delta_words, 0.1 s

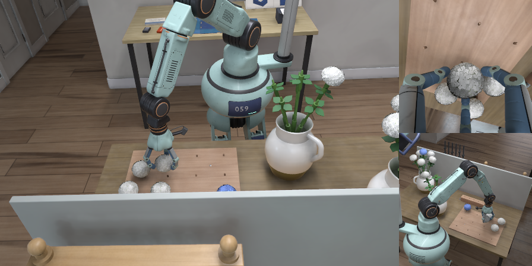R -180 839 884, -1 100 0, -13 0 -99, 66, tips 0 -41 146, 36 20 146, -35 20 146. Base. Camera 930, -4 63 78, 100 6 0

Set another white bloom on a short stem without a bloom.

R right 17 up 14 near 5 tipaway 1 close 15t500505500i492496498m508495498 B500500500
